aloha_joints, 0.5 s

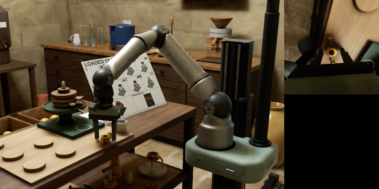R joints 96 46 78 113 130 -66 -19, 389 -286 32, 0 0 -100, 39 -92 0, 58. Torso joints 409. Base. Camera 1259 577 548, -76 -59 -28, -62 79 -1
[1.673, 0.798, 1.368, 1.974, 2.271, -1.149, -0.338, 0.53, 0.409, 0.000, 0.000, 0.000]

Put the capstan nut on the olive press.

[1.668, 0.803, 1.357, 1.978, 2.261, -1.139, -0.332, 0.17, 0.409, 0.000, 0.000, 0.000]
